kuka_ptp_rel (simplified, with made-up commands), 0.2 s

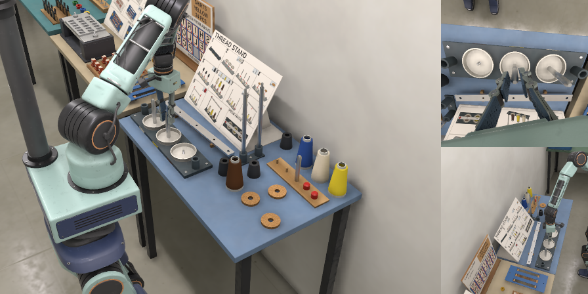R joints -22 53 35 97 -42 44 -125, 382 383 109, 0 0 -100, -39 92 0, 24. Torso joints 436. Base. Camera -187 -1024 1151, 38 69 -62, 87 -49 0

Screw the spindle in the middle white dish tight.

PTP_REL {A1 2.69, A2 1.77, A3 4.35, A4 0.06, A5 -5.01, A6 2.21, A7 -18.77}
GRIP(24.1)
